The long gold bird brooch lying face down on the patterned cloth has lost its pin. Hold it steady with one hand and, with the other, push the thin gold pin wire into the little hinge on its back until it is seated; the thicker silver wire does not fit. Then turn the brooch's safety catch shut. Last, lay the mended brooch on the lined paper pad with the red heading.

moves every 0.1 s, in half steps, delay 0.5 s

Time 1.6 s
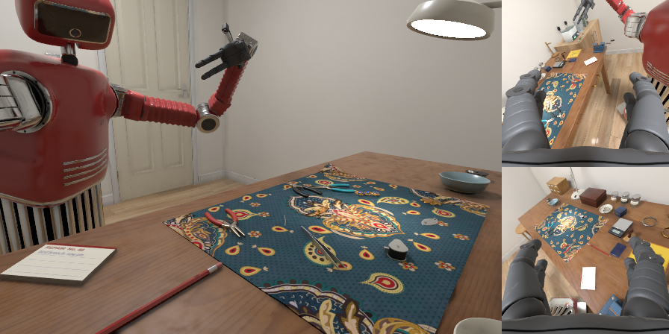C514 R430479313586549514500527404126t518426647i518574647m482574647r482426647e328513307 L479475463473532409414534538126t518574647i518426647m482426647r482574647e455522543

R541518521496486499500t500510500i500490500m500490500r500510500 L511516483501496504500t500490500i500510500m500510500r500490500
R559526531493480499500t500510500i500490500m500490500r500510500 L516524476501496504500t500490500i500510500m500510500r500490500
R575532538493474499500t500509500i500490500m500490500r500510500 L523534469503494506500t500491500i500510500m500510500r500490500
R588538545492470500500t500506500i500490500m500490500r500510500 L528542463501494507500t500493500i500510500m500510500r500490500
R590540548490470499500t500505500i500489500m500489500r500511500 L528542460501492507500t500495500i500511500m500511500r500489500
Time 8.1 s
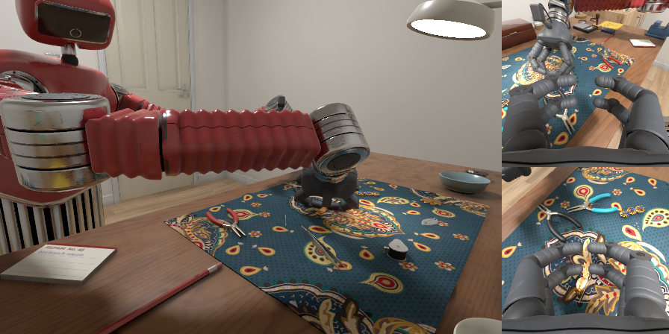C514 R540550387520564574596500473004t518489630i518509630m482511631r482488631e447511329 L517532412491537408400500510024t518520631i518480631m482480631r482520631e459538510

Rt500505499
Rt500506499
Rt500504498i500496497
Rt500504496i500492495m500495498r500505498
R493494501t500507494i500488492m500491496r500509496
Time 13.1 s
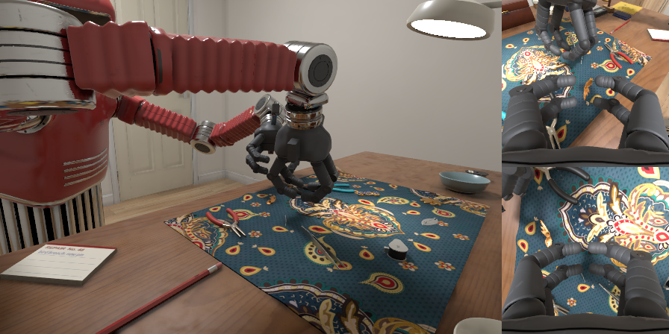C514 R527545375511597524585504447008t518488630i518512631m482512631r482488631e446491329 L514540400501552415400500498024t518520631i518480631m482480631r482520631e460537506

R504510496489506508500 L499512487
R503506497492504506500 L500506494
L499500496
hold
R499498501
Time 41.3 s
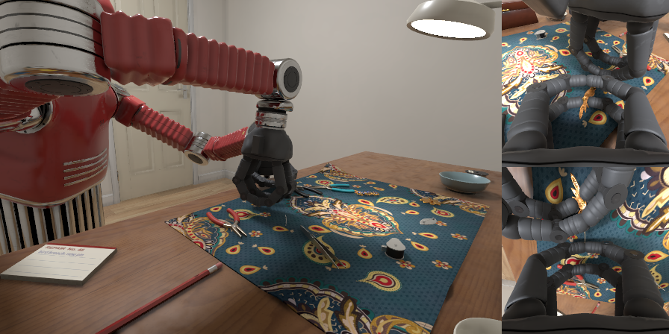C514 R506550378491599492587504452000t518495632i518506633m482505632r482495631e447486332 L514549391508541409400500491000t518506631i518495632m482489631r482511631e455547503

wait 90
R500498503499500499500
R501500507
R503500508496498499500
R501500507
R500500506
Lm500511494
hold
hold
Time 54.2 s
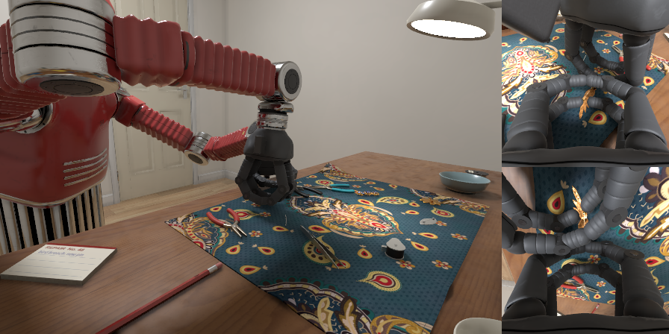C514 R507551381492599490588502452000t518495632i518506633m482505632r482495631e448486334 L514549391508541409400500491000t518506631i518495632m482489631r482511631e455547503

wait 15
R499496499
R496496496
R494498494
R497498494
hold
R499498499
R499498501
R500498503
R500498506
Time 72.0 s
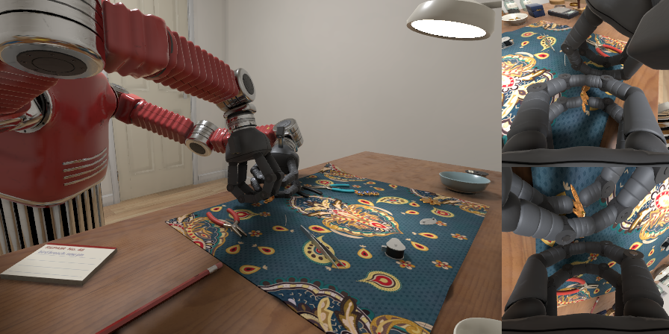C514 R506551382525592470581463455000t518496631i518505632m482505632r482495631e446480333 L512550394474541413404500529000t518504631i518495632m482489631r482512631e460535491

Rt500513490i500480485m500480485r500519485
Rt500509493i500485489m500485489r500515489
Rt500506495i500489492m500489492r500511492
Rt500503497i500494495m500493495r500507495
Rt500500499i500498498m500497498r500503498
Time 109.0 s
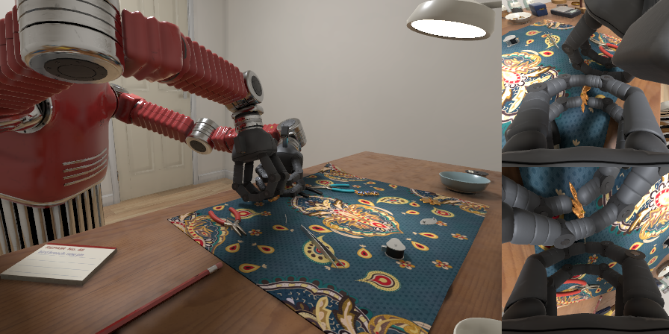C514 R508551384522592467578463449000t518495631i518506631m482505631r482495631e449482337 L515550396474541413404501528000t518504631i518495632m482488631r482511630e460533490

R500496503e501492507
R501498504
hold
hold
R500498500
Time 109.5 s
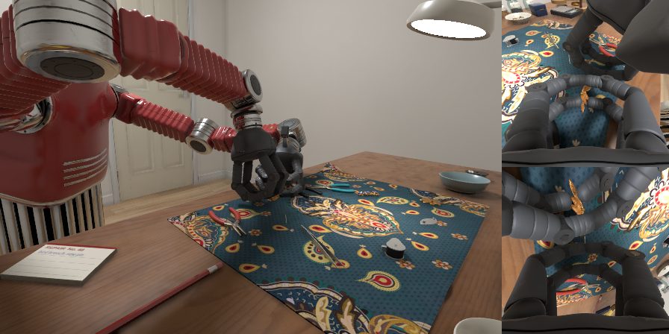C514 R507551383522592467578463449000t518495631i518506631m482505631r482495631e448481336 L515550396474541413404501528000t518504631i518495632m482488631r482511630e460533490

hold
hold
hold
hold
hold
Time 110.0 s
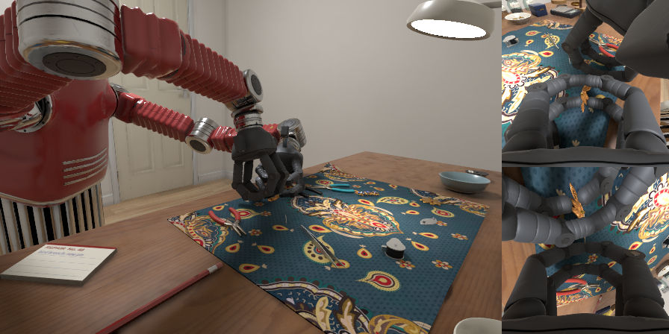C514 R508551384522592467578463449000t518495631i518506631m482505631r482495631e449480337 L515550396474541413404501529000t518504631i518495632m482488631r482511630e460533490

hold
hold
R500500500
hold
hold
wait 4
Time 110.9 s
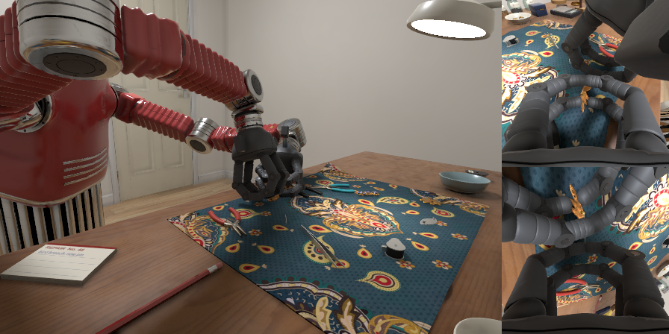C514 R508551384522592467578463449000t518495631i518506631m482505631r482495631e449481337 L515550396474541413404501529000t518504631i518495632m482488631r482511630e460533490

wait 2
R497498500499500501500
R497498497
R496496496
hold
R497498497497500500500
hold
R499500499
R500500500
hold
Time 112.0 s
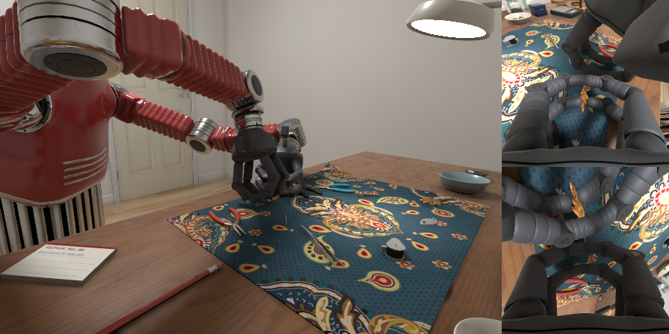C514 R507551383521592466578464449000t518495631i518506631m482505631r482495631e449480337 L515550396474541413404501529000t518504631i518495632m482488631r482511630e460533490

R501498501
Lr500476483
hold
hold
hold
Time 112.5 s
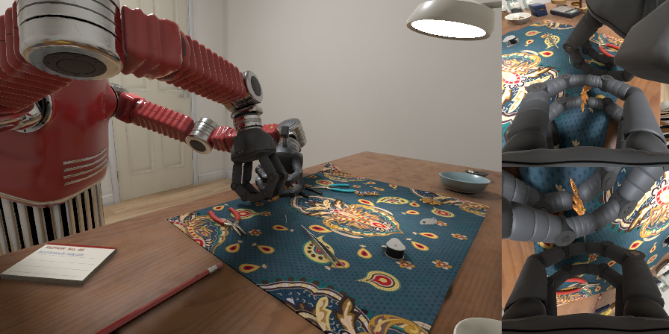C514 R507551383521591465578463450000t518495631i518506631m482505631r482495631e449481338 L515550396474541413404501529000t518504631i518495632m482488631r482511630e460533490

hold
hold
hold
hold
R499496501
hold
hold
R500498500
R501498501
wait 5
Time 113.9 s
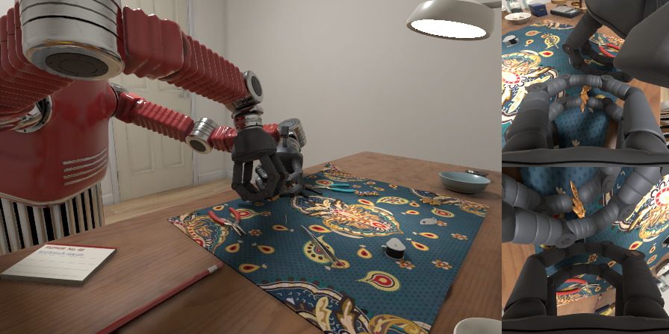C514 R508551384521591465578463450000t518495631i518506631m482505631r482495631e449480338 L515550396474541413404501529000t518504631i518495632m482488631r482511630e460533490

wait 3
R497496497
hold
R494496497503502500500
R496496499504504499500
R497496500503504497500
hold
R500498503
hold
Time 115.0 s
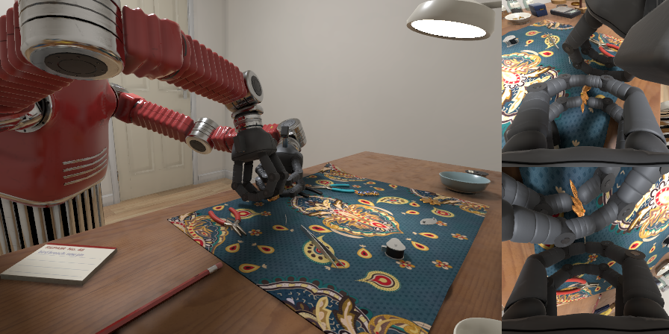C514 R507551383521591465578463450000t518495631i518506631m482505631r482495631e449480337 L515550396474541413404501528000t518504631i518495632m482488631r482511630e460533490

hold
hold
hold
hold
hold
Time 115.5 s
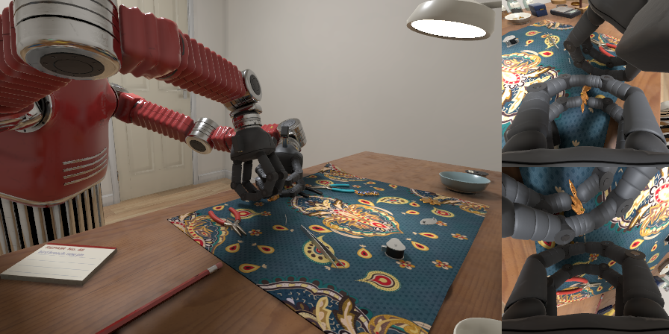C514 R507551384521592467577463447000t518495631i518506631m482505631r482495631e448480337 L515550396474541413404501529000t518504631i518495632m482488632r482511630e460533490

hold
R500498500
hold
R501498501
hold
R500498503
R499500501
R500500500
hold
R501498501
hold
R500498503
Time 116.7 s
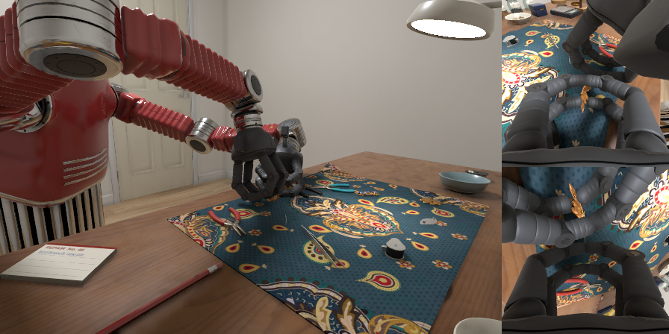C514 R507551384521592467577463447000t518495631i518506631m482505631r482495631e449481338 L515550396474541413404501529000t518504631i518495632m482488631r482511630e460533490

Ri500474479
hold
R500498500
hold
hold
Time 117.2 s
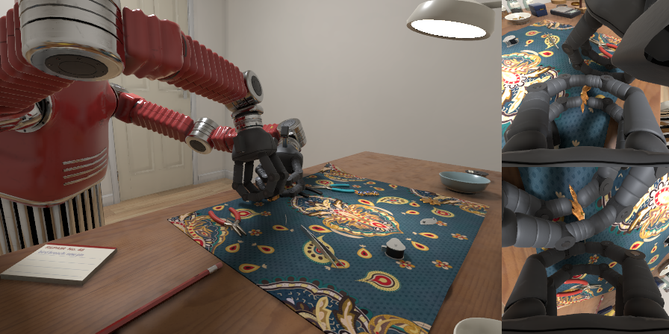C514 R508551384521592467577463447000t518495631i518506631m482505631r482495631e449481338 L515550396474541413404501529000t518504631i518495632m482488632r482511630e460533490

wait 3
R499496499
R497496497
R497496497499500501500
R497496497
R499498499
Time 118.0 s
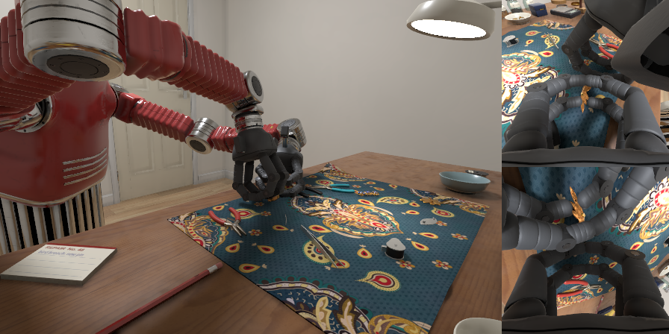C514 R508551385521592467577463447000t518495631i518506632m482505631r482495631e449481338 L515550396474541413404501529000t518504631i518495632m482488632r482511630e460533490

hold
hold
R499500501
hold
Rt501511491i500482487m500483488r500517488
Rt501511492i500483488m500484489r500516489
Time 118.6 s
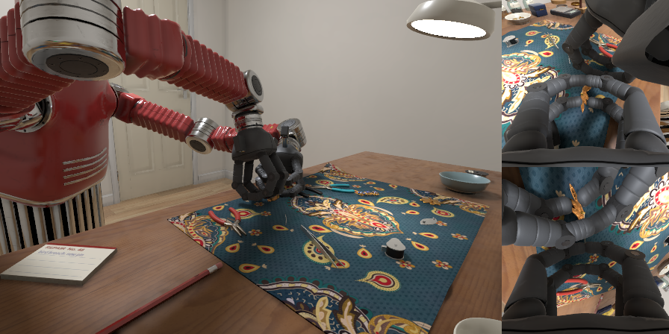C514 R508551384521592466577463448000t518495631i518506632m482505631r482495631e449481338 L515550396474541413404501529000t518504631i518495632m482488632r482511630e460533490

Ri500482487m500483488r500517488
Rt500512491i500481486m500481487r500519486
Rt500513491i500480485m500480486r500520485
Rt500513490i500479484m500480485
Rt500511491i500482486m500482487r500518486
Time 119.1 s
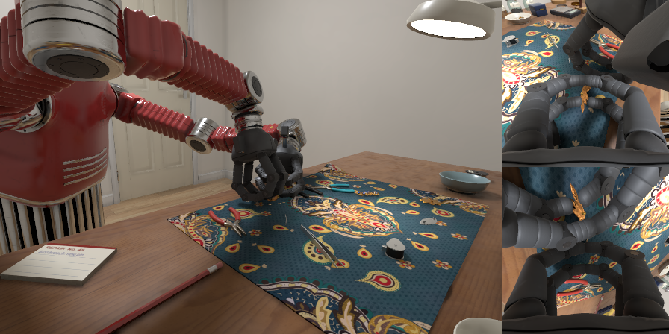C514 R507551384521592466577463448000t519495630i518505631m482505630r482495631e449481338 L515550396474541413404501529000t518504631i518495632m482488632r482511630e460533490

Rt500508494i500487490m500487491r500513490
Rt500504496i500492494m500492494r500508494
Rt500501498i500497497m500497497r500503497
R499496499t500499499i500499498m500499498r500501498
R496490496t500497500i500502499m500502499r500498499 L499502499
R494484494t500492500i500508500m500508500r500492500 L499500499
R496486496504504501500t500489501i500511501m500512501r500489501 L499498499
R496490499507510501500m500510501r500491501 L499496499499500501500t500484487i500526479m500525481r500477483
R497494497510512504500t500496500m500505500r500495500 Lt500492492i500516486m500517487r500484489
R496494499510514504500t499500500i500501500m500501500r500499500 Lt500507498i500496496m500501496r500500497
R497496500511514503500t500501500 Lt500517501i500481499m500488499r500513500
R497496500511514503500m500499500r500501500 Lt500518503i500480501m500486500r500515501
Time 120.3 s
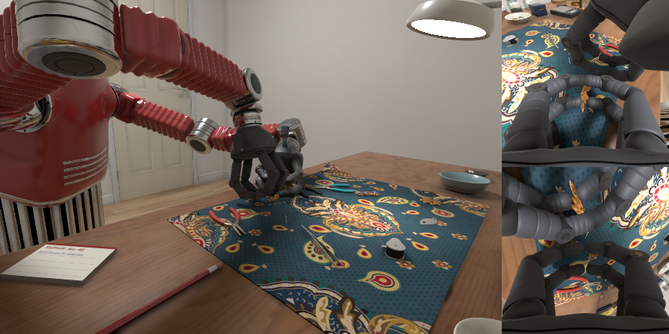C514 R507549383520592467577464447010t519486630i518512630m482512630r482488630e448480337 L515550396474541413404500529000t518504631i518495632m482488632r482511630e460533489

R499496499513514504500t500501500 Lt500514502i500484502r500514502
R497496500513514504500t500501500i500499500 Lr500506501
R496498499513514504500t500501500m500499500r500501500 L497498500m500498500
R496498499511514503500t500501500m500499500r500501500 L497496500
R496496499511514503500i500499500 L499492507t500500499
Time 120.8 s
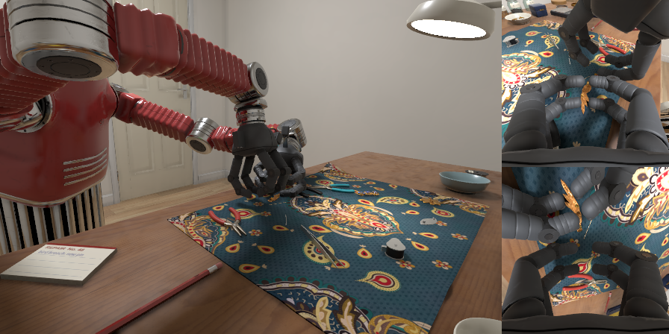C514 R506549383514595474570472435018t518483631i518517631m482517630r482483631e447481335 L515549396474541412404500529021t518519631i518482630m482480630r482520630e460533489

R497494500511514503500 L503484514
R497496500511512503500 L508476528
R496496499513514504500 L511470540
R496496499513514504500 L510468547504498499500
R496496499513514504500 L508468545510496499500
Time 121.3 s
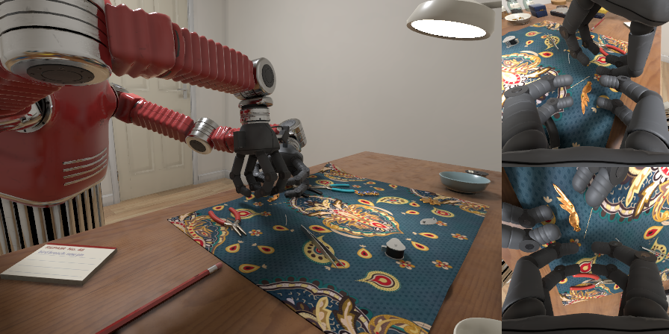C514 R505549383507598483562482424015t518484631i518516631m482516630r482484631e446483333 L515549396474541412404500529034t518526631i518475631m482475631r482525631e460533490

R496498499511512503500 L503474528517494497500
R496498499511512503500 L499484510524490496500
R496496499508512503500 L494490497528488494500
R497496500507508501500 L494490497528488494500
L494488497528488494500
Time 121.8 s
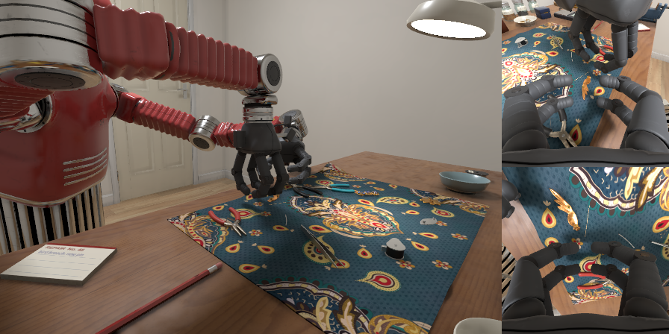C514 R505548384502600493552493415015t518485631i518515631m482515630r482485631e445485330 L518543406476543413404500527034t518525631i518475631m482475631r482525631e462531497

L494490497528488494500
L493490496525488494500
L494492497523490494500
L497494497516494496500
L497494497510492501500
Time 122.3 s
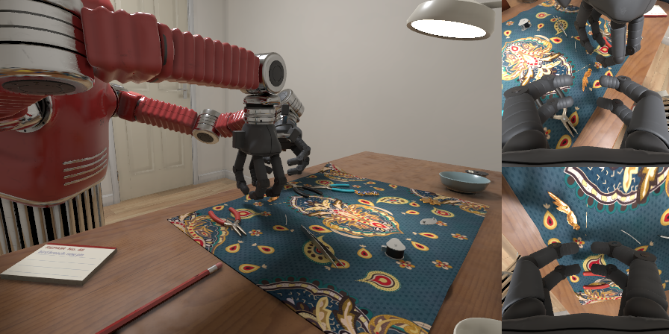C514 R504548383500600500545500411015t518485631i518515631m482515630r482485631e443486328 L518540407486564424401499517034t518525631i518475631m482475631r482525631e463525501

L497496500507466527500
L497496500506436554500
L497496500506420568500
L499496499507414572500
L500496500508416571500
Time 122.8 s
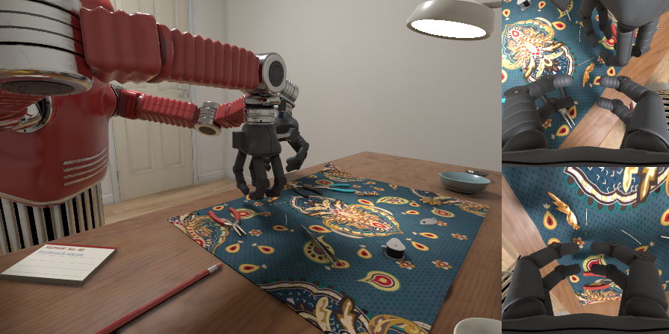C514 R504548383500600500546500411015t518485631i518515631m482515630r482485631e443486328 L517540407494576435400499508034t518525631i518475631m482475631r482525631e465519500

L497498500507416569500
L497498500506416571500
L499498501506416571500
L500496500507416569500e500506497
Re500492503 L497496500507416569500
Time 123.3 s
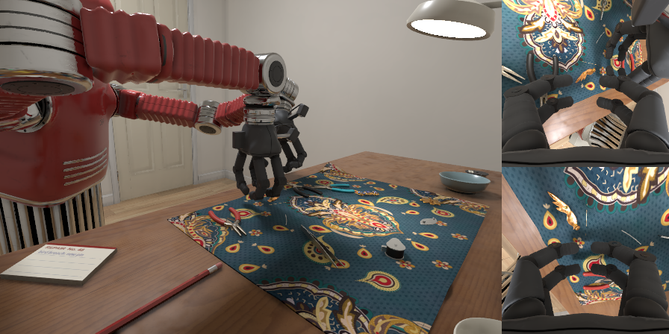C514 R504548383500600500546500411015t518485631i518515631m482515630r482485631e443486328 L517539407494577436431451447034t518525631i518475631m482475631r482525631e465518499

L497498500507416569500
L497494500507414569500
L497500500507414572500
L500498500506416571500e504508499
L499496501507418569500
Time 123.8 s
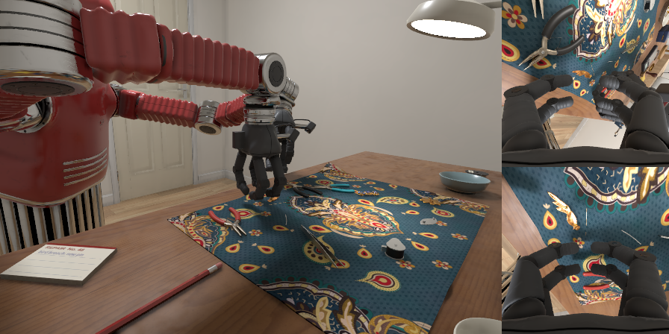C514 R504549383500600500546500411015t518485631i518515631m482515630r482485631e444487328 L517540407494577436512437423034t518525631i518475631m482475631r482525631e465518499

L497496500506422565500
L499500499504450541500
L497512500501480516500
L500518500
L500516500500500500500
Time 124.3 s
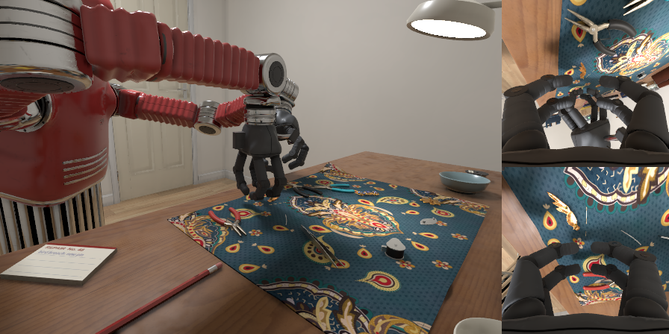C514 R504549383500600500546500411015t518485631i518515631m482515630r482485631e444486328 L517540407493577436593482469034t518525631i518475631m482475631r482525631e465519499

L499508501
L497502500
hold
hold
R501502501500502500500 L499498499497502500500t500496500i500504500m500504500r500496500
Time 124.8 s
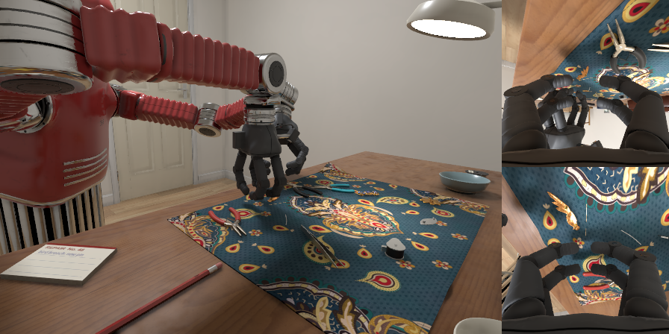C514 R504548383500600500546500411015t518485631i518515631m482515630r482485631e443486328 L517543407494577436600500491034t518525631i518475631m482475631r482525631e464521500

R504510504500504500500 L499500496496506501500t500497499i500504499m500504499r500496499
R508518506500508500500 L499502493496508501500t500493497i500511495m500511495r500488495
R510522504500508500500 L499502490494508500500t500499500i500501500m500502500r500498500
R507518504500506500500 L497502492494508500500t500499500i500504499m500504499r500496499
R503512503 L499504493493508501500t500495498i500509497m500509497r500491497
R500508500 L499502493493510501500t500500501i500497502m500498502r500503502
